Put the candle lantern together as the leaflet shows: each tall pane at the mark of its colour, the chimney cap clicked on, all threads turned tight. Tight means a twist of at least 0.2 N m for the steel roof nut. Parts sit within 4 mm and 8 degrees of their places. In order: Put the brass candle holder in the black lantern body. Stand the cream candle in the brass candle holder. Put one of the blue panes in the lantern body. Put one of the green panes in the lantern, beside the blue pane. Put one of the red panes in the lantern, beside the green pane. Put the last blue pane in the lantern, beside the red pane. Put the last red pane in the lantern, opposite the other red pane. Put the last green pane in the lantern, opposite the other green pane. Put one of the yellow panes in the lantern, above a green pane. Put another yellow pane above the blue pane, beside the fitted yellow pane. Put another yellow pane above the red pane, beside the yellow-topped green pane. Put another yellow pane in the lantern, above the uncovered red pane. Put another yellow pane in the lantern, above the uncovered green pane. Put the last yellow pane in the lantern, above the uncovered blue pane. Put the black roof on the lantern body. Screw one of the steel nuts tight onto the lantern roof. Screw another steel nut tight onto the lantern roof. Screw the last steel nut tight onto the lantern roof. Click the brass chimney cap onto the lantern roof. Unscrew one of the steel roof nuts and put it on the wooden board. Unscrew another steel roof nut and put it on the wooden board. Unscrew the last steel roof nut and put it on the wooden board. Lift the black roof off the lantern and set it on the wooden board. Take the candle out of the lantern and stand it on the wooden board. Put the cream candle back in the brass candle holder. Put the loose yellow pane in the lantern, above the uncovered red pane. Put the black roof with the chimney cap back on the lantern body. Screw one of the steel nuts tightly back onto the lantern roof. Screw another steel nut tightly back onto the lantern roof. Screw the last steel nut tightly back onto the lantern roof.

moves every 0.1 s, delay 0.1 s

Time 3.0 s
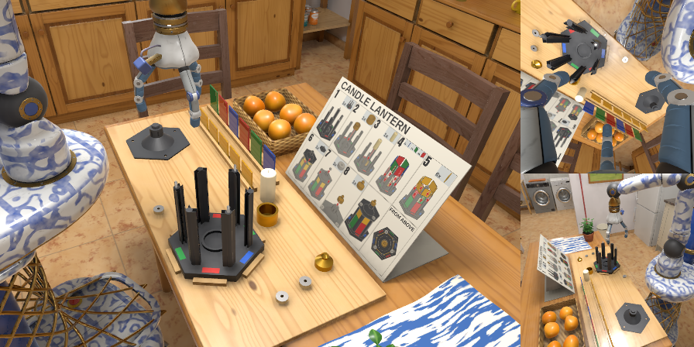C538 R464610444500600500449500586118t500433647i558533647m442533647e383534453

R529515500500539498500t500505500i491495500m509495500
R528515500499539498500t500506500i491495500m509495500
R527515500500540499500t500507500i491494500m509494500
R528515500500540499500t500508500i491494500m509494500
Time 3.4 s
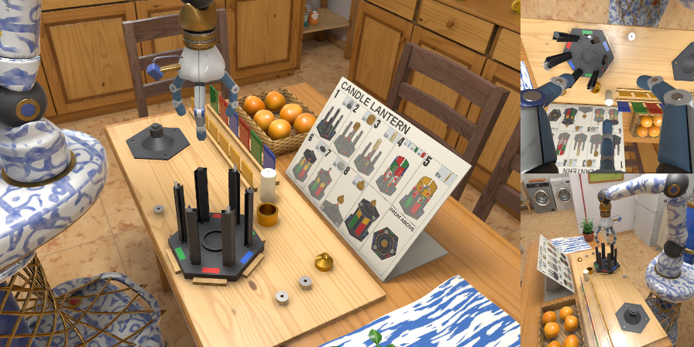C538 R476617444500600500507500600097t500440647i547527647m453527647e399537468

R528514500500539499500t500508500i496498500m504498500e535520524
R527514501500538499500t500508500i496498500m504498500
R528515501500538499500t500508500i497498500m503498500
R528515500500539499500t500503500i499499500m501499500
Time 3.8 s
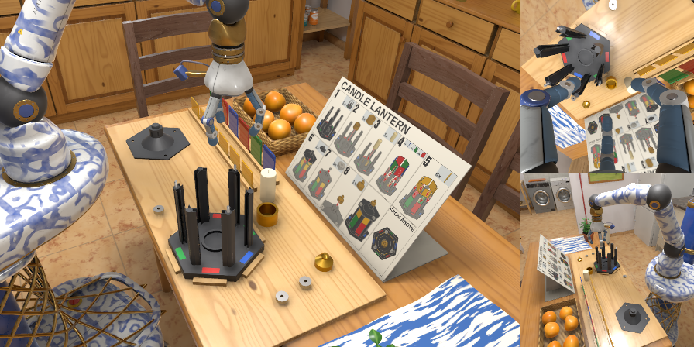C538 R489623445500600500562500579080t500450647i541523647m459523647e415546479

R528515500500539499500t500506499i488493498m512493498
R527515501500538499500t500502500i499500500m501500500e529526510
R526517500500538499500t500507499i493496499m507496499e527527508
R523521500500539499500t500501500i504503500m496503500e524527506
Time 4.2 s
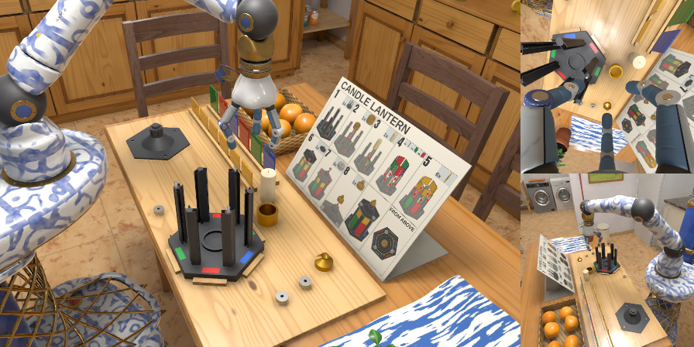C538 R501630446499600500595501530067t500455647i535520646m465520646e429557484

R519526500500538499500i503502500m497502500
R514536500500533499500
R508545500500526499500
R503549500500514499500
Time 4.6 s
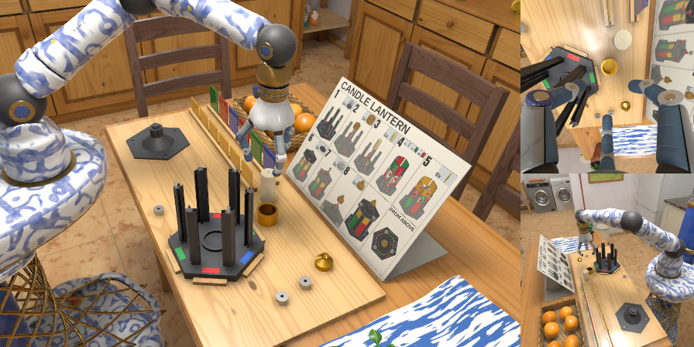C538 R509644446499600500597501477071t500456646i537522646m463522646e439570486

R500550500500504499500e510520507
R499547499e509520506
R499541500500500499500e508517504
R499529500
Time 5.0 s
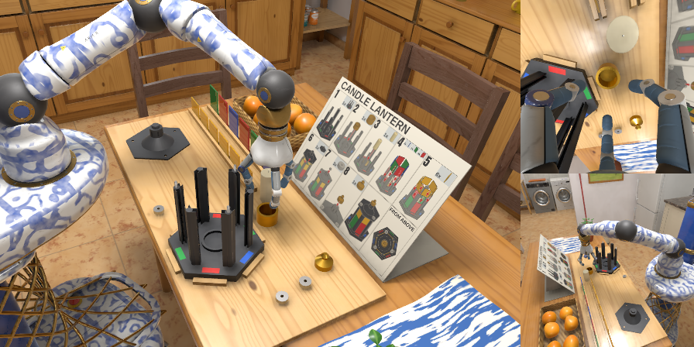C538 R509666446499600500595501469071t500456647i538522647m462522647e445579488

R499518500
R500508500
R500502500
hold
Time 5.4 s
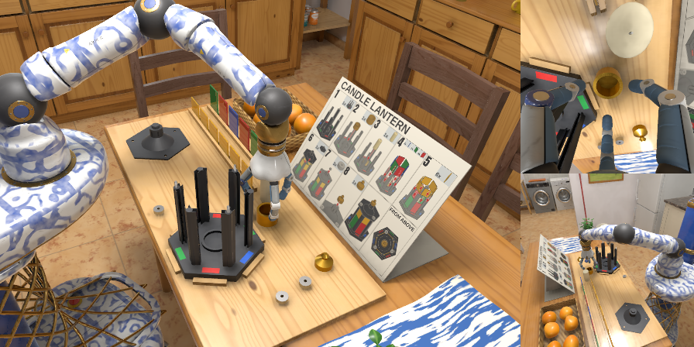C538 R509673446500600500595500469071t500456647i538522647m462522647e447583489

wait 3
R500503502
R499507503t500503500i498499500m502499500
R499513504t500508500i493496500m507496500
R500516504t500512500i490494500m510494500
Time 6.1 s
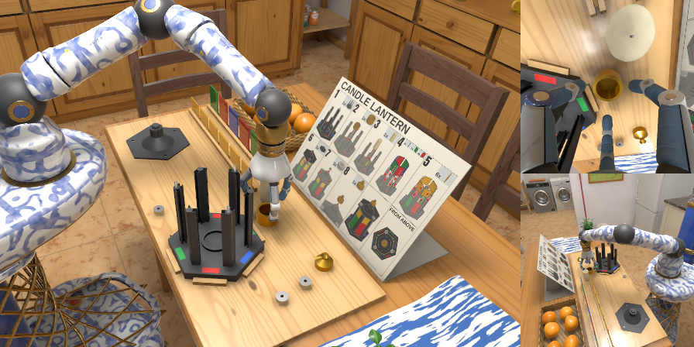C538 R509674447500600500595500469071t500457647i537522647m463522647e447583489

R500514503t500512500i490494500m510494500
R499510501t500504499i495497499m505497499
R499505500t500513496i483490494m517490494
Rt500521491i473484486m527485486
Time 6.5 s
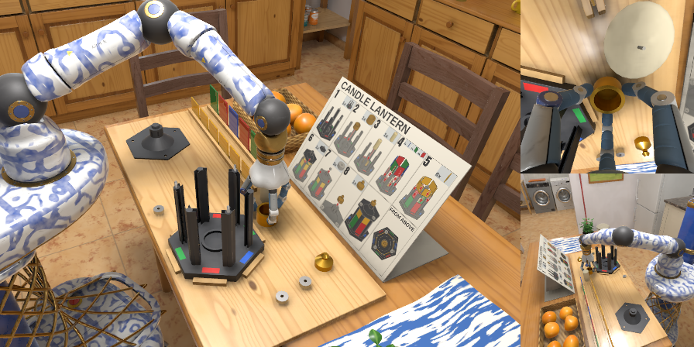C538 R509680448500600500595500469048t500468647i528516647m472516647e448586490

Rt500526489i468481482m532482482
R500500500
Ri470483483m529483483
Rt500523490i471483484m528484484
Rt500522491i472484485m527484486
hold
R500499500t500521491
R500493500i473485486m526485486
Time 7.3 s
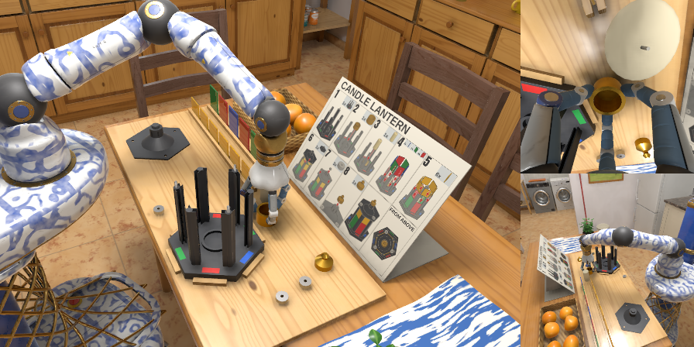C538 R509681448500600500595500469044t500470646i526515646m474515645e448586489

R500485500
R500473500e494490502
R500462500
R501454500
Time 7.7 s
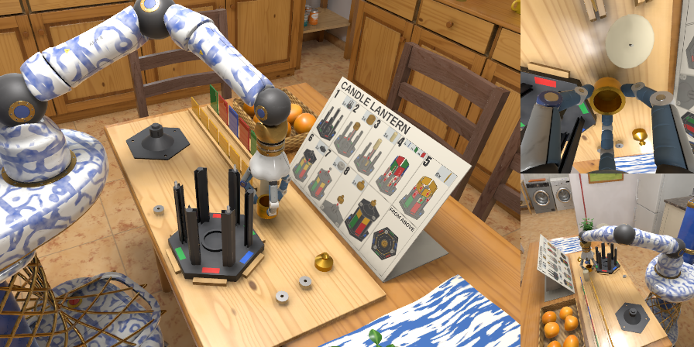C538 R509672448500600500595500469044t500470645i526515646m474515645e446583490

R501450500500501500500
R500449500500503500500
R499448499500505501500e490484497
R496448496500506501500e491485497
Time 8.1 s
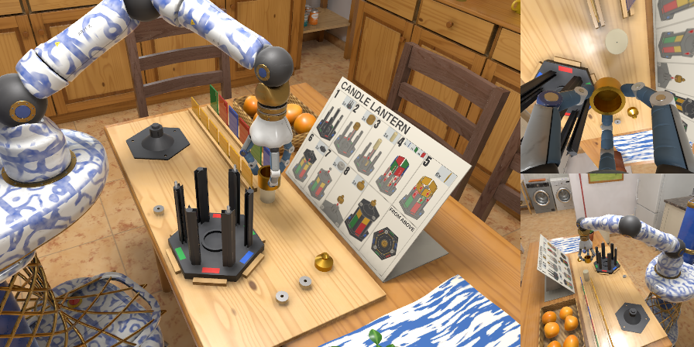C538 R509650448501600500594499466044t500470645i526515646m474515645e441573489

R490452493500507500500e489482496
R479463485500508500500
R468477476500508501500
R462488471500508501500
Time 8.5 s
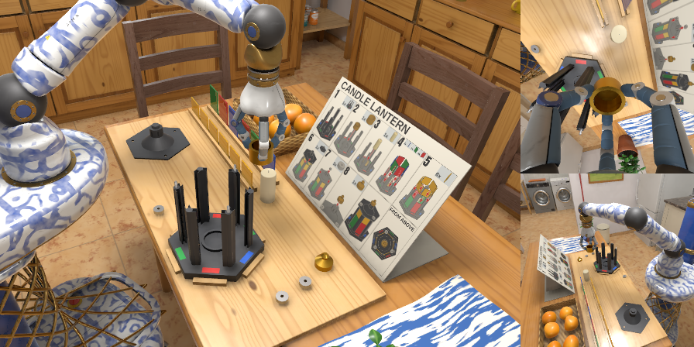C538 R502631443501600500590499456044t500470645i526515646m474515645e435565487

R459496470500507501500e485485498
R461500472500506501500e488488498
R467501476500504501500e490490497
R477503482499502501500
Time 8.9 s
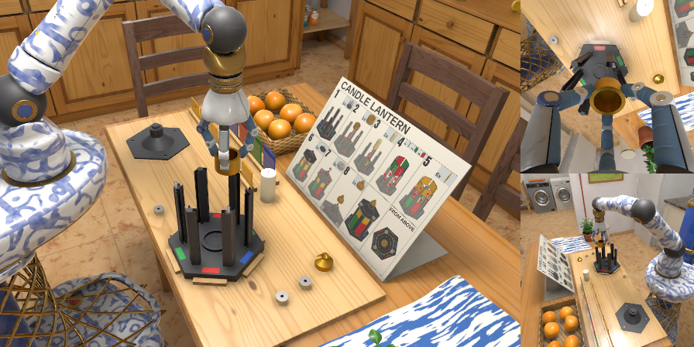C538 R485630430500600500585500447044t500470645i526515646m474515645e428558486

R485504489499501501500
R493503495
hold
hold
